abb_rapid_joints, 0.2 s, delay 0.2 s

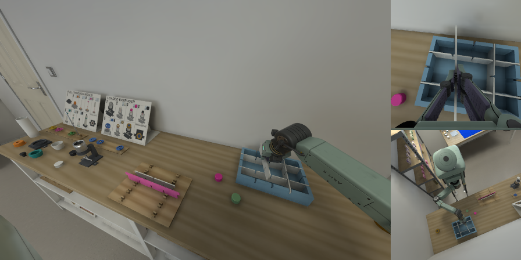R joints 66 97 -79 113 -97 71 37, 793 -37 932, 52 13 -85, 23 -97 0, 3. Torso joints 618. Base. Camera 235 42 1369, 75 40 -53, 47 -88 0
MoveAbsJ [66.0,97.5,-79.1,112.8,-97.5,70.6,36.9], vmax, fine, tool0;
g_MoveTo 3.3;
Set_torso [617.7];
Set_base [0.0,0.0,0.0];

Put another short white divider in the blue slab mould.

MoveAbsJ [66.1,97.4,-81.7,108.4,-100.9,70.5,40.5], vmax, fine, tool0;
g_MoveTo 0.0;
Set_base [-0.1,0.1,0.0];
